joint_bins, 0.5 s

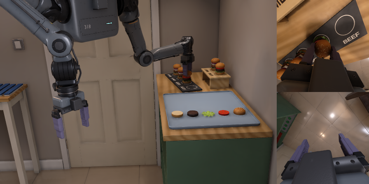R joints -46 123 10 122 -44 0 138, 352 -402 1045, 0 0 -100, 0 -100 0, 94. L joints -3 16 65 88 42 -105 -105, 140 696 945, 1 0 -100, 3 -100 0, 48. Torso joints 584. Base. Camera 1095 -907 1460, -62 71 -33, 76 64 -6

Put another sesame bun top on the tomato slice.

128 128 128 128 128 128 128 255 131 127 136 121 125 136 123 126 128 128 128 128
